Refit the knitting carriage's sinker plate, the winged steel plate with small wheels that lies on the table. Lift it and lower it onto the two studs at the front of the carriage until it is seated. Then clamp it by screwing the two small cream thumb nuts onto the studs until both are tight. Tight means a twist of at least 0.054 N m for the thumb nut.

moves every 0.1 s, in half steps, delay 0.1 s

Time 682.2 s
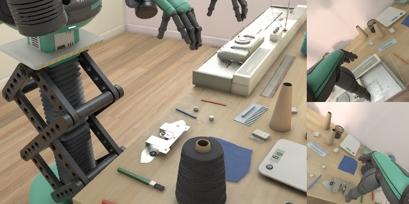C530 R516579461500600500580500440096t515488623i521606624m504606625r487607622l472604602e447541405 L561587538501600500420500560096t515512623i521394624m504394625r487393622l472396602e490589596

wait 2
R500502500e498496500 L500502500e494496500
Re494490502 Le488490501
Re492484502 Le484482501
Re490482503 Le482480501
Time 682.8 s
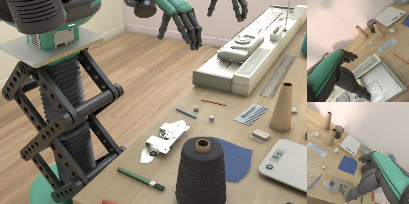C530 R517579461500600500580500440096t515488623i521606624m504606625r487607622l472604602e447540405 L561587538501600500420500560096t515512623i521394624m504394625r487393622l472396602e489588596

Re490478505 Le478476501
Re488476505 Le476472501
Re488474507 Le476470501
Re488474507 Le476470499
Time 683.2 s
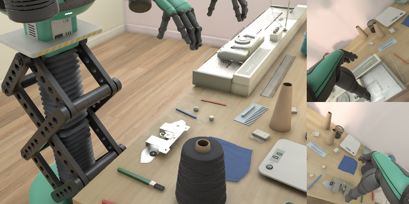C530 R517579461500600500580500440096t515488623i521606624m504606625r487607622l472604602e444535406 L561587538501600500420500560096t515512623i521394624m504394625r487393622l472396602e485583596

Re490474506 Le478470499
Re490474506 Le478470499
Re492476506 L498500498e482472499
R500498500e494478504 Le484474501
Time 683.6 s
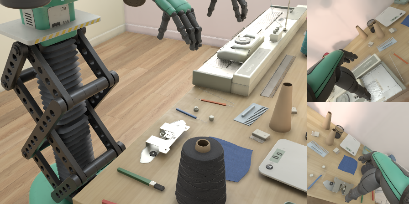C530 R517580461500600500580500440096t515488623i521606624m504606625r487607622l472604602e442530408 L561587538501600500420500560096t515512623i521394624m504394625r487393622l472396602e480576596

Re496484504 Le488480501
Re496488502 Le492486498
L500498500
hold
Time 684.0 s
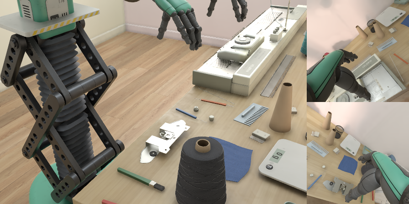C530 R516580461500600500580500440096t515488623i521606624m504606625r487607622l472604602e441526409 L561587538501600500420500560096t515512623i521394624m504394625r487393622l472396602e477571596

hold
hold
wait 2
Lt500501500i500498500
Lt500507497i500492496m500495498r500498499
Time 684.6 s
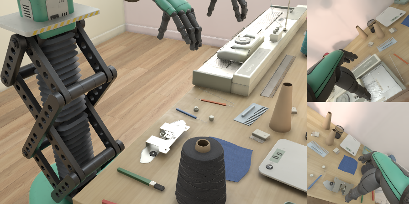C530 R517580461500600500580500440096t515488623i521606624m504606625r487607622l472604602e441526409 L561587538501600500420500560096t515512623i521394624m504394625r487393622l472396602e477571596

Lt498514492i500486492m500487492r500491495l500495497
Lt500519488i500481487m500484489r500488492l499491494
Lt500517488i500481486m500485489r500481486l498484486
Lt501510490i500489490l498484485
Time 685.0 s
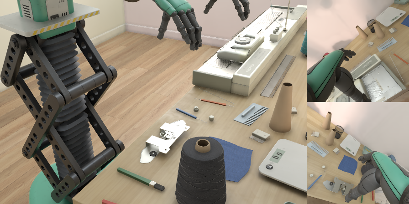C530 R517580461500600500580500440096t515488623i521606624m504606625r487607622l472604602e441526409 L561587538501600500420500560096t515529614i521379616m504380616r487383615l471390598e477571596

Li500494494m500492494r500490492
Lt500501498
Lm500497497r500498498l499497497
Le501484514
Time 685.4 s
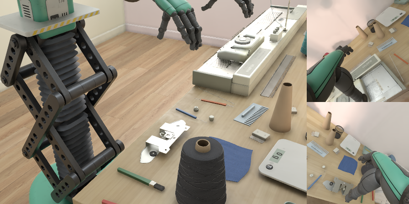C530 R517579461500600500580500440096t515488623i521606624m504606625r487607622l472604602e441526409 L561587538501600500420500560096t515536607i521370607m504370609r487370605l470376585e477571596

Le504460536
L500500502e508444550
Le511440552
L500500502e512438545
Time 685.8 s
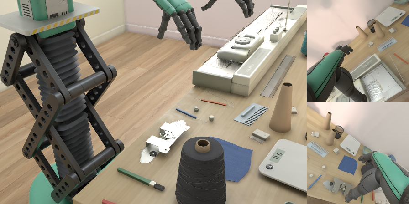C530 R517579461500600500580500440096t515488623i521606624m504606625r487607622l472604602e441525409 L561587538501600501420500560096t515536607i521370607m504369608r487369604l469375583e478564602

Le514438539
Le514436535
R498498498 L498500500500498500500t500497503i500504504m500503503r500503503l501502503e513442527
R489498487 L496502490500494500500t500492507i500510508m500509507r500508507l502506508e511466513
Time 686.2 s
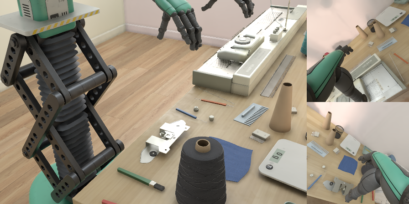C530 R517579461500600500580500440096t515488623i521606624m504606625r487607622l472604602e441525409 L561587538501600500420500560096t515536607i521370607m504370608r487369604l469375583e481550611

R479500473 L489508479498488500500t500490508i500506504m500507506r500507506l502505506e508490502
R464500454 L482514463498480500500i500505502m500502500r500506505l502505505
R451498436 L475520449498472500500t500503498i500503502m500501501r500502501l500501501
R440498425 L471524439498468500500t500502499i500503503m500504504r500504503l501504504
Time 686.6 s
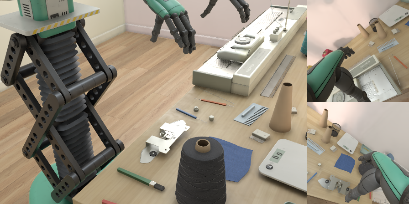C530 R509579451501600500580500440096t515488623i521606624m504606625r487607622l472604602e431524401 L557590531500600499412501548096t515527614i521379614m504376613r487378612l471382591e485546612

R436500419 L467528436498466500500t501500500m500504504
R436500417 L467528434496464500500t500497502i500502502m500504503
R438500417 L469528435496462500500t500497502
R436500419 L469528437496464500500t500492504i500506503m500504501
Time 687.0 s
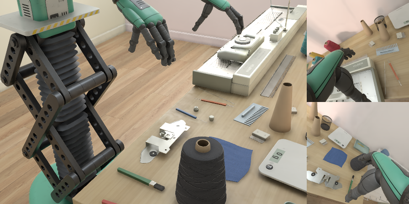C530 R495579433501600500580500440096t515488623i521606624m504606625r487607622l472604602e410522391 L550596517501600497403502523096t515526615i521382617m504381618r487381614l472385594e496548605

R436498419 L467528434496466500500t501478508i500513505m500508502
R436498419 L465528432496466500500t500499500i500501500m500501500
R436500417 L467528432496464500500t500507497i500495497m500497499
R436500417 L467528434498464500500m500495499
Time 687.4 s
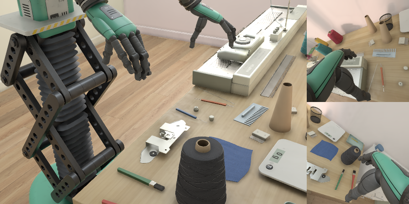C530 R482579415501600500580500440096t515488623i521606624m504606625r487607622l472604602e385521389 L543603502502600494400502495096t515519618i521386618m504384618r487381614l472385594e497567587

R436500417 L467528434498466500500m500498500
R438500419 L467530434496466500500i500499500
R438500421 L465530434496466500500
R442498427 L463532434498466500500
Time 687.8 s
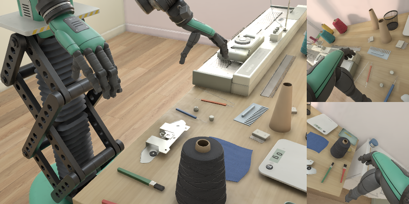C530 R469580399500600500580500440096t515488623i521606624m504606625r487607622l472604602e368519393 L537608490504600493404502472096t515524616i521383617m504382618r487381614l472385594e494577571

R451498434 L463534432498464500500e477526405
R464500452 L461534430498464500500e475518405
R478500469 L459536430498466500500e471510405
R489498485 L456538428498466500500e471502407
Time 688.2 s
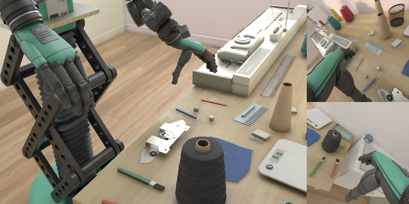C530 R460580386500600500580500440096t515488623i521606624m504606625r487607622l472604602e355518399 L529616474506600493415501447096t515524616i521383617m504382618r487381614l472385594e489583549

L454540428498464498500
L450544426500464498500
L448546424500466500500e465478402
L451544430500470500500e484466411
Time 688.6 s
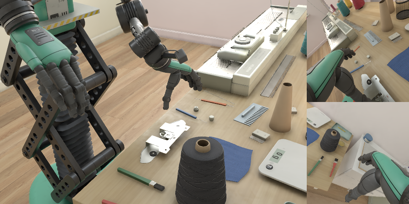C530 R459579385500600500580500440096t515488623i521606624m504606625r487607622l472604602e354517400 L518625458509599494433502426096t515524616i521383617m504382618r487381614l472385594e481582528

L455538442500474500500e492460422
L468528460500480500500e495466442
L479518475500488500500e500474462
L489510489
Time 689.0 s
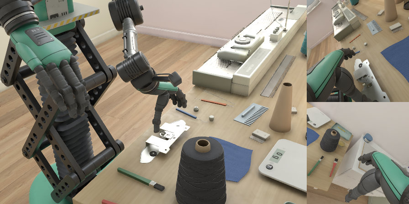C530 R459579385500600500580500440096t515488623i521606624m504606625r487607622l472604602e354518400 L510633447510599496447502415096t515524616i521383617m504382618r487381614l472385594e478574510

L498502498498498500500
L500500502
hold
R500500500
Le518494501
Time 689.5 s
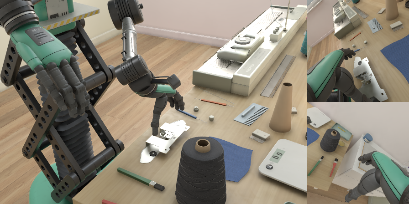C530 R459579385500600500580500440096t515488623i521606624m504606625r487607622l472604602e354518400 L509634446510599496448502415096t515524616i521383617m504382618r487381614l472385594e478573508

Le536486500
Le542482498
Le540480498
Le538476496
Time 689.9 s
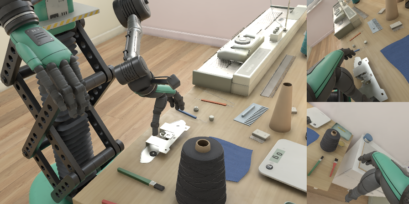C530 R459579385500600500580500440096t515488623i521606624m504606625r487607622l472604602e354518400 L509634446511599496448502415096t515524616i521383617m504382618r487381614l472385594e484570508

Le536474492
L502500502e532472492
L498510500e519478489
L494524498e501486484
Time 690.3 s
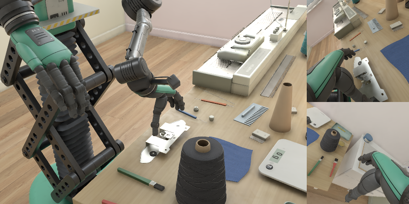C530 R459579385500600500580500440096t515488623i521606624m504606625r487607622l472604602e354517400 L509634446511599496448502414096t515524616i521383617m504382618r487381614l472385594e492565507

L490536498e489494481
L492540496500498502500e481492479
L494538498e479494479
L498530500500500500500e479498485
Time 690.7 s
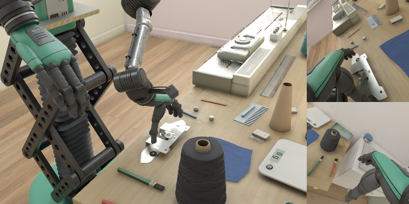C530 R459579385500600500580500440096t515488623i521606624m504606625r487607622l472604602e354517400 L508641446510599496449502414096t515524616i521383617m504382618r487381614l472385594e490563503

L500524500e481502489
L500520500
L500512500
L500504500
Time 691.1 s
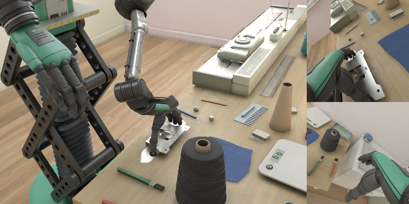C530 R459579385500600500580500440096t515488623i521606624m504606625r487607622l472604602e354518400 L508647446510599496449502414096t515524616i521383617m504382618r487381614l472385594e486562500

hold
Lt500499501m500501501r500501501l500501501
Lt500495503i500504503m500505503r500505503l500505504
Lm500505503r500505503
Lt500496502i500505503m500505503r500505503l500505504
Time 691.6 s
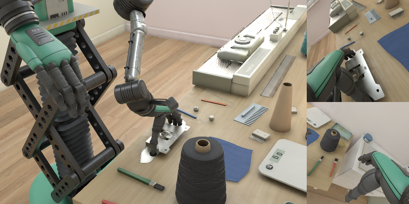C530 R459579385500600500580500440096t515488623i521606624m504606625r487607622l472604602e354518400 L508648445510599496449502414096t515523617i521383618m504384619r487383615l472387596e485562500

Li500506503m500505503r500504503l500504503
Lt500499501i500505503m500505503r500504503l500504503
Lt500499501i500504503m500505503r500505503l500507504
Lt500496502i500505503m500506503r500506502
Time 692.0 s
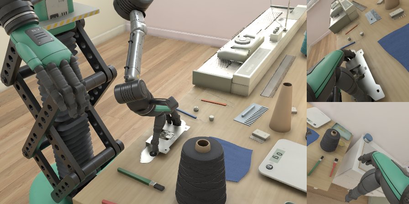C530 R459579385500600500580500440096t515488623i521606624m504606625r487607622l472604602e354518400 L508647446510599496449502414096t515519619i521389622m504388623r487389619l472393600e485562500

Lt500494503i500507503m500507502r500506501
Lt500499500i501503501m500507501r500505501l500499500
Lm499507501
Lm499504501r500501500
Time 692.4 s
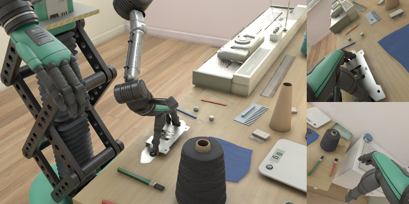C530 R459579385500600500580500440096t515488623i521606624m504606625r487607622l472604602e354518400 L508647446511599497449503414096t515519620i520392623m505392624r487395621l472398603e485562500

Ll500502501
Lr500499500l500503502
Ll500501501
hold
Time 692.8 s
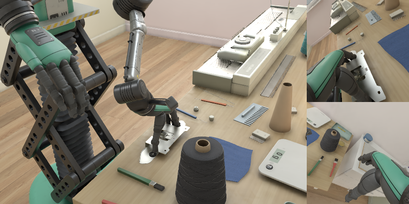C530 R459579385500600500580500440096t515488623i521606624m504606625r487607622l472604602e354518400 L508647446511599497449503414096t515519619i521393624m505393624r487395621l472399604e485562500

Lt500490503i500506502m499501500r500501500
Lt500476506i500513504m499505501r500503501
Lt500463505i500521505m500509501r500505501
Lt500464504i499523505m500509501r500506501
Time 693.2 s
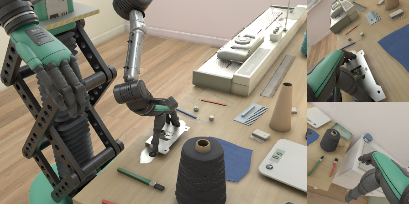C530 R459579385500600500580500440096t515488623i521606624m504606625r487607622l472604602e354518400 L508647445511599497449503414096t516517621i521393624m504395625r487395622l472399604e485562500

Li499524506m500506501
Li499526506r500508502
Lt499468503r501509502
hold
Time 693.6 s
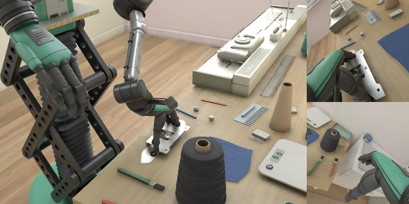C530 R459579385500600500580500440096t515488623i521606624m504606625r487607622l472604602e354518400 L507647445511599496449502414096t516513622i520391623m504396625r487394621l472399604e485562500

L500498502
L500488502
L502476502t497469503i500527506m501508501
L502466504500500500500
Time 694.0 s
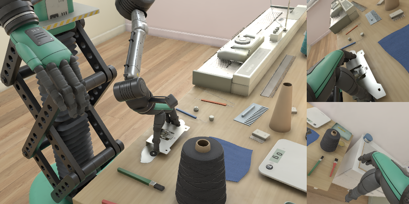C530 R459579385500600500580500440096t515488623i521606624m504606625r487607622l472604602e354518400 L507646446510599496449502414096t517513622i520392623m504396625r487394621l472399604e487563501

L504456508498500496500
L509454514498500494500
L509460516498500494500
L509472512498500496500
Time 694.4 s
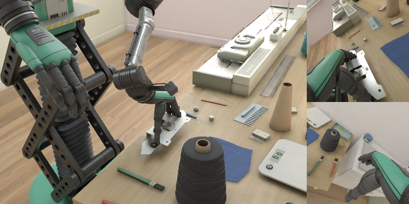C530 R459579385500600500580500440096t515488623i521606624m504606625r487607622l472604602e354518400 L509638447513599495449502414096t516514622i521393624m504397626r488395621l472399604e494563506

L504484506
Lt497469503i500525505m500507500
hold
hold
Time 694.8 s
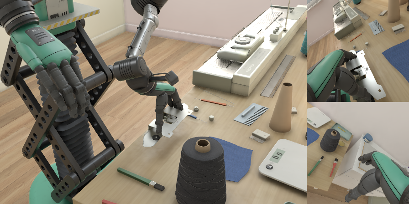C530 R459579385500600500580500440096t515488623i521606624m504606625r487607622l472604602e354518400 L510634449514599493449502414096t516514622i521393624m504397625r488395621l472399604e497563509

L505494516
L512490533
L519484557e545504556
L524478575t497470503i500526505r500509502e554502573
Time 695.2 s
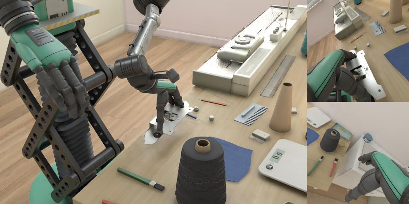C530 R459579385500600500580500440096t515488623i521606624m504606625r487607622l472604602e354518400 L511633452514599494449502414096t515514622i521393624m504397625r488395621l472399604e500564513

L528474589e558494585
L531474597e558480587
L531474599e554472589
L531476599e545474592
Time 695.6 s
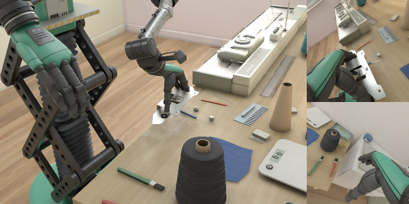C530 R459579385500600500580500440096t515488623i521606624m504606625r487607622l472604602e354517400 L518627473515599493449502414096t515514622i521393624m504397625r488395621l472399604e515560536

L529482601t497471503e533476597
L531484601e525472597
L529486601500500500500e517468597
L527490601e509466598
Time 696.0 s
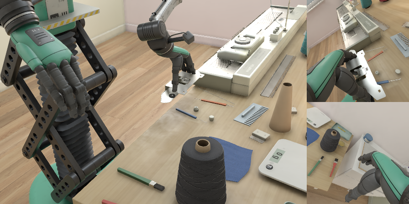C530 R459579385500600500580500440096t515488623i521606624m504606625r487607622l472604602e354517400 L523624492514599493449501414096t515514622i521393624m504397625r488395621l472399604e520556552

L527492603500500500500e503462598
L527496603e497456596
L525500603500500500500t498472503r500510502e489454593
L525500603e482448589
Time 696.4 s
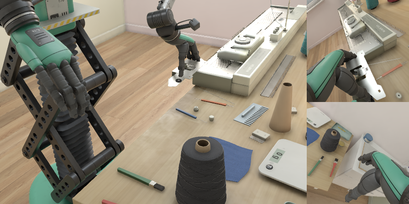C530 R459580385500600500580500440096t515488623i521606624m504606625r487607622l472604602e354518400 L529623514515599492448501414096t515514622i521393624m504397625r488395621l472399604e521548573

L523500603500500500500
L523500603
L525502603498500500500
L525502601
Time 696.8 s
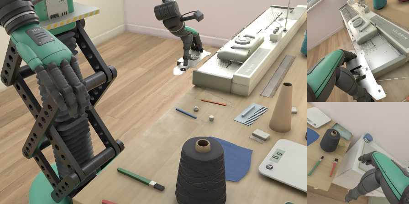C530 R459579385500600500580500440096t515488623i521606624m504606625r487607622l472604602e354518400 L535623537515599491448500415096t515514622i521394624m504397625r487395621l472399604e516536592

L527502599
L529502595t498473503i500526505
L531504593500500498500
L532506591
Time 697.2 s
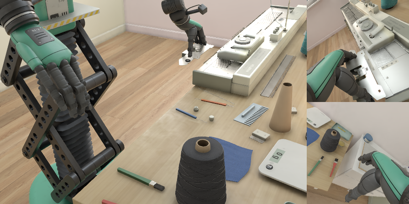C530 R459579385500600500580500440096t515488623i521606624m504606625r487607622l472604602e354518400 L541624559514598490448499415096t515514622i521394624m504397625r487395621l472399604e508523605

L534506588500500500500
L534508584
L536508580
L536508578t498474503i499527505r500510502
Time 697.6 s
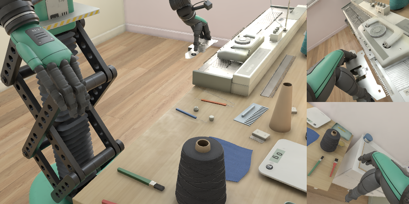C530 R459579385500600500580500440096t515488623i521606624m504606625r487607622l472604602e354518400 L548626578515598490447499415096t515514622i521394624m504397625r487395621l472399604e502515610

L536508574
L531508571
L525506553
L516502533
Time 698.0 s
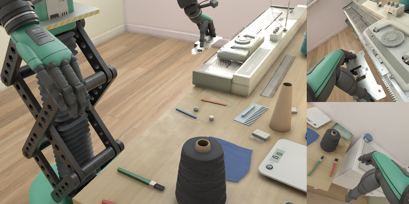C530 R459579385500600500580500440096t515488623i521606624m504606625r487607622l472604602e354518400 L556629594515598490447499415096t515514622i521394624m504397625r487396621l472399604e500512611

L507498516
hold
hold
L500498500
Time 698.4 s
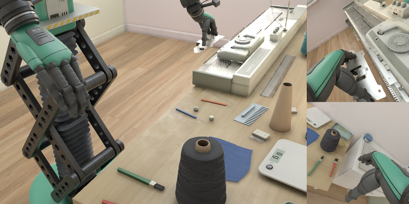C530 R459579385500600500580500440096t515488623i521606624m504606625r487607622l472604602e354518400 L558629599515598490447499415096t515514622i520394624m504397625r487396621l472399604e500512611

L502498500
L510498500
L520498497498500500500
L526498497r501511502
L528498497
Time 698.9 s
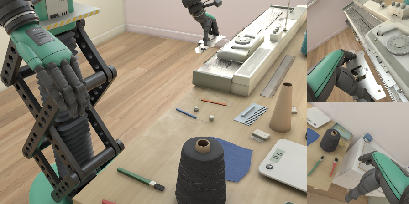C530 R459579385500600500580500440096t515488623i521606624m504606625r487607622l472604602e354518400 L560629599515598490447499415096t515514622i520394624m504397625r487396621l472399604e501513611

L530498499
L528500499
L518504497
L510506500500498500500
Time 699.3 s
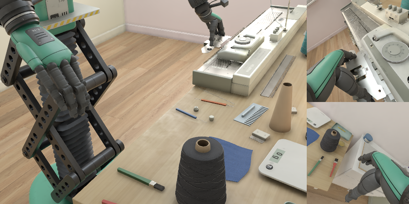C530 R459579385500600500580500440096t515488623i521606624m504606625r487607622l472604602e354518400 L567630598515598489447498415096t515514622i520394624m504397625r487396621l472399604e503516609

L504504500
L500500498500500500500
hold
hold
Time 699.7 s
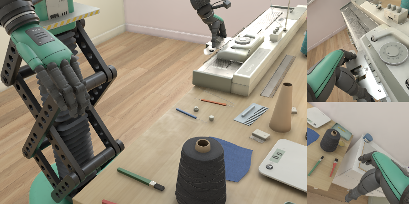C530 R459579385500600500580500440096t515488623i521606624m504606625r487607622l472604602e354518400 L568631598515598489448498415096t515514622i520394624m504397625r487396621l472399604e504517609

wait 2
L500500502
L500504502500500502500
L500508500
L500506500
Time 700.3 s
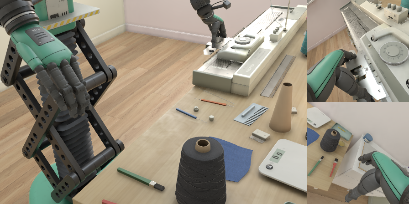C530 R459579385500600500580500440096t515488623i521606624m504606625r487607622l472604602e354518400 L568632598514598489448498415096t515514622i520394624m504397625r487396621l472399604e504518608

L498506500
L498506500
L500508500
L500508500
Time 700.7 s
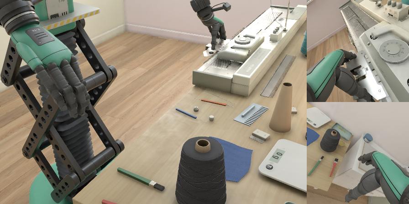C530 R459579385500600500580500440096t515488623i521606624m504606625r487607622l472604602e354518400 L568634599514598489448498415096t516514622i520394624m504397625r487396621l472399604e504519608

L500506500
L498504500
L498504500
hold
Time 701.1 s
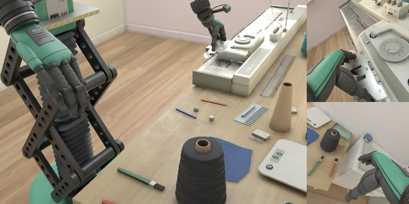C530 R459579385500600500580500440096t515488623i521606624m504606625r487607622l472604602e354518400 L568636598514598489448498415096t516514622i521394624m504397625r487396621l472399604e505520607

hold
Lt498488503i500514504m500503501r500506502
Lt499500500i500501500m500500501r500500501
Lt500501500i500499500m500499500r500499500l500499499
Lt500500499i500498499m500498499r500498500l500498499
Lt500500499i500498499m500497500r500498500l500497498
